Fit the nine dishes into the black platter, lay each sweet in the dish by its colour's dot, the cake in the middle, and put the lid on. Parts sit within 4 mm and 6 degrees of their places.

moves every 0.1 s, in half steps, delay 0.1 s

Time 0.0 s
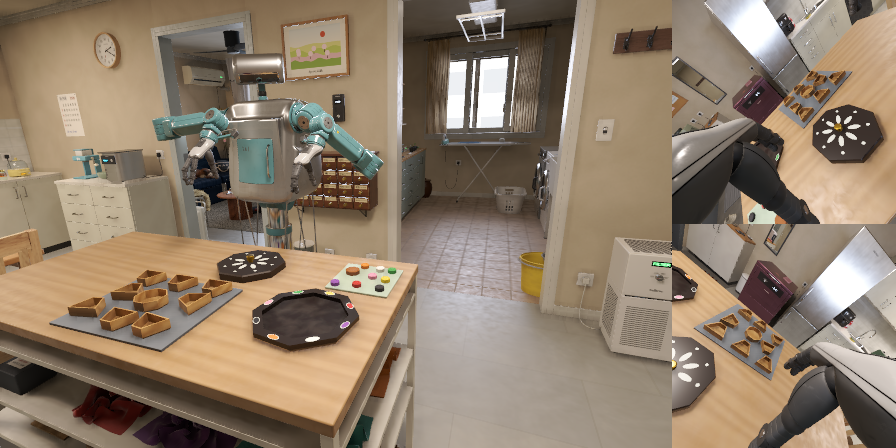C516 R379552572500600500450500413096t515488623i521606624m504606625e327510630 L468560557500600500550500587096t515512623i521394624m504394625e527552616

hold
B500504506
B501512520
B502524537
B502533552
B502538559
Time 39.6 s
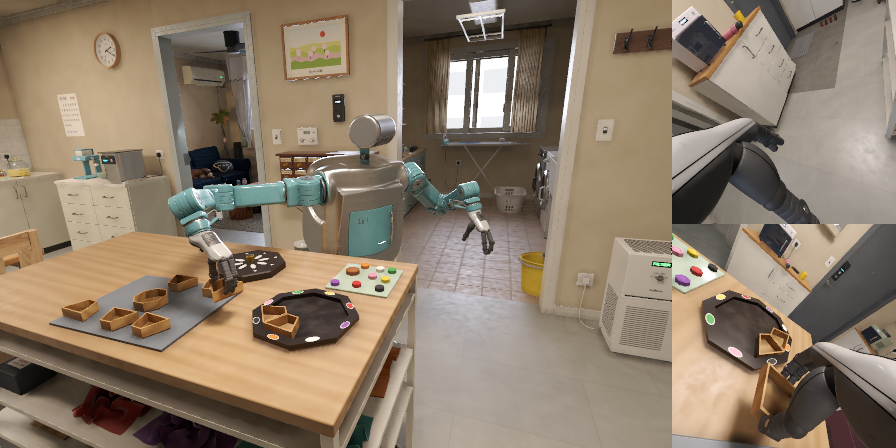C516 R425603460498600500572501430054t516510624i521580625m504579625e399565544 L633635602491598517452481586096t515512623i521394624m504394625e614611680

R605500453500532500500
R605500453498532499500
R605500453498532499500
R605500453500532500500
R603502455500532500500e557504430
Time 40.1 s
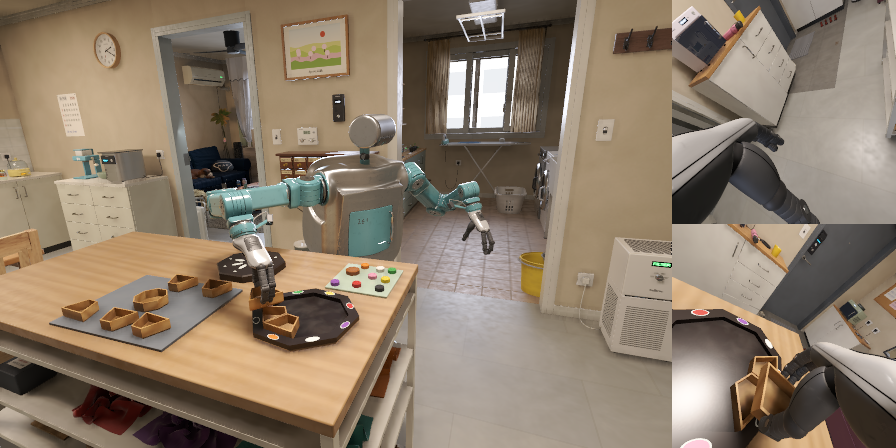C516 R452603448498600500549501413054t516510624i521580625m504579625e407567530 L633635602491598517452481586096t515512623i521394624m504394625e614611680

R595506459498530499500e559500437
R581508463498526499500e558506447
R559522475500518500500e543510463
R535528485500512500500
R516520493
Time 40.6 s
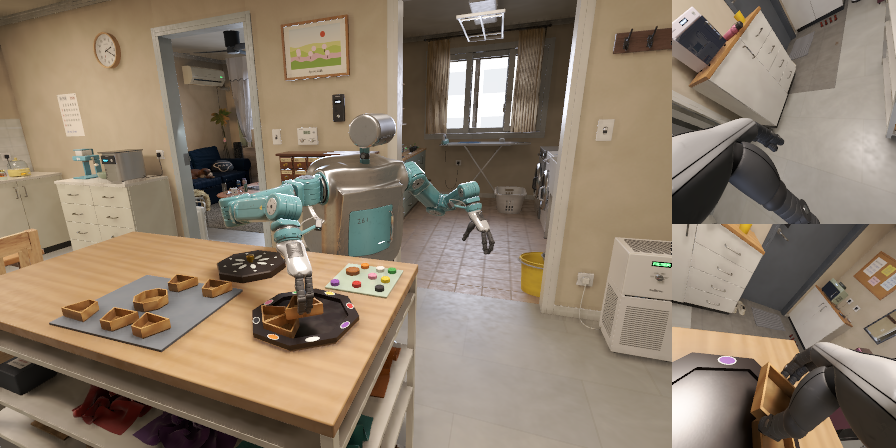C516 R475606438498600501527501404054t516510624i521580625m504579625e422569515 L633635602491598517452481586096t515512623i521394624m504394625e614611680

Rt499514499i500492500
hold
R498500499
hold
R500500500
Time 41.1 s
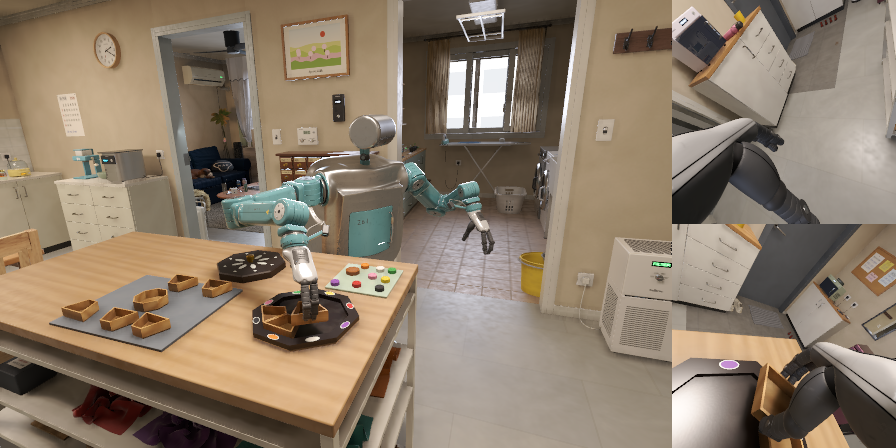C516 R477608437498600501524501403054t515510624i521579626m504580625e423570514 L633635602491598517452481586096t515512623i521394624m504394625e615612680

R502502501
R503504503498500499500
R505506504
R503508503
R500516500
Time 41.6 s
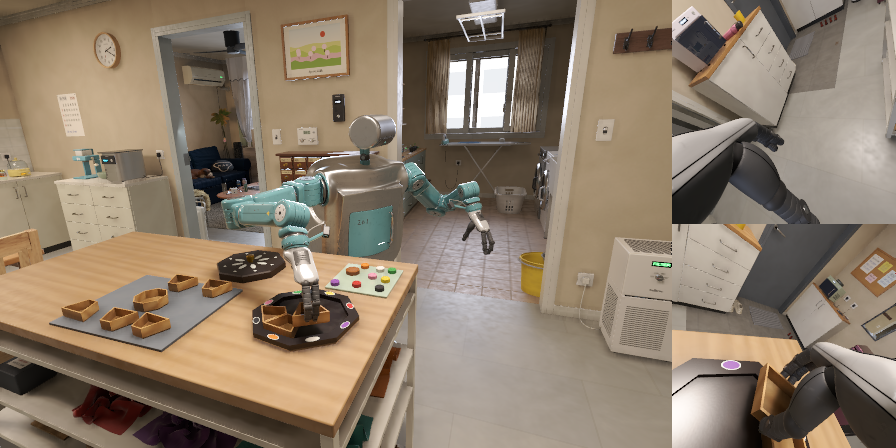C516 R478609438499600500524500403054t514510624i521579626m504580625e423570514 L633635602491598517452481586096t515512623i521394624m504394625e615612680

R500526500t501515499i500492499
R498530499
R498530499
R498522496
R498514493
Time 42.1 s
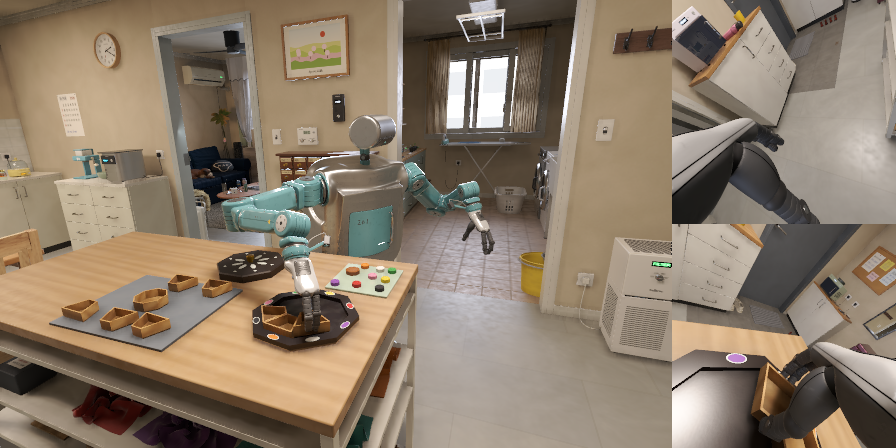C516 R478615437499600500524500403054t515510624i521579626m504580625e423572514 L633635602491598517452481586096t515512623i521394624m504394625e615612680

R499508492
R498506493
hold
R498502499
hold
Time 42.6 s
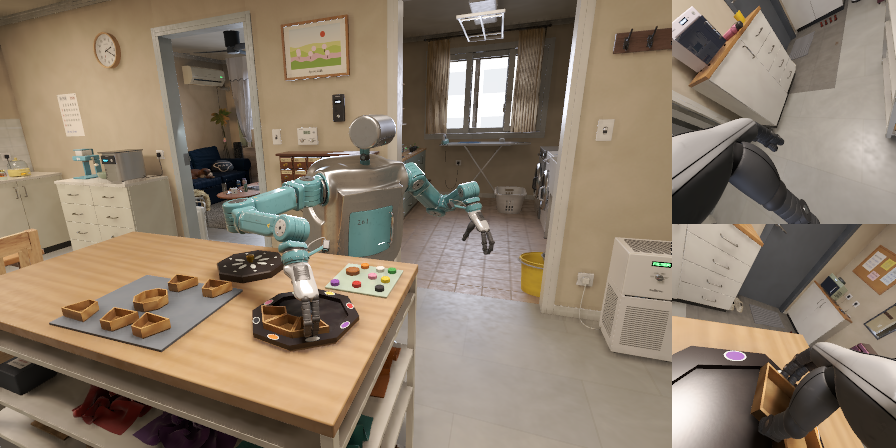C516 R477618436499600500524500403054t515510624i521579626m504579625e423572514 L633635602491598517452481586096t515512623i521394624m504394625e615612680

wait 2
R500502500t501508500i500496500m500497500
Rt500499500i500499500m500499500
Ri500501500m500501500
Rt500499500i500502500m500502500
Rt500499500i500503500m500503500
R500498500t500498500i500503500m500503500
R500482500t500493500i500511500m500512500
R499462502t500493500i500512500m500513500
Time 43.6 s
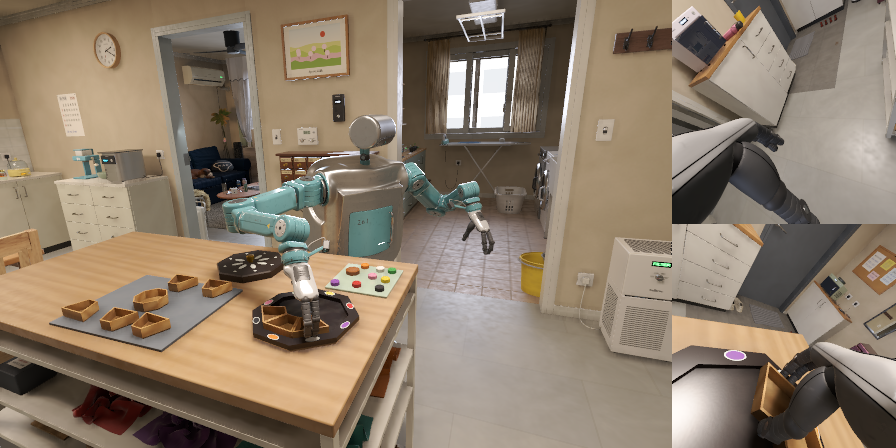C516 R477618436499600500524500403060t515507625i521582626m504582626e423572514 L633635602491598517452481586096t515512623i521394624m504394625e615612680

R484448513500504500500t500496500i500508500m500508500
R463446529500512500500
R441464547500518500500
R427484559500522500500i500499500m500499500
R420496564501524498500
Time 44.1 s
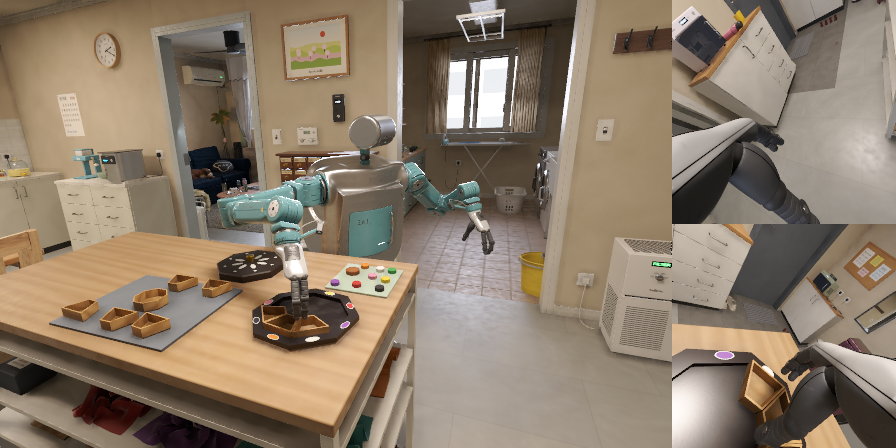C516 R470607442499600500517500401077t515501625i521593626m504593626e417569519 L633635602491598517452481586096t515512623i521394624m504394625e615612680

R419500566501524498500
R419500566500524500500
R419500566500526500500
R419500566500526500500
R419500566501524498500
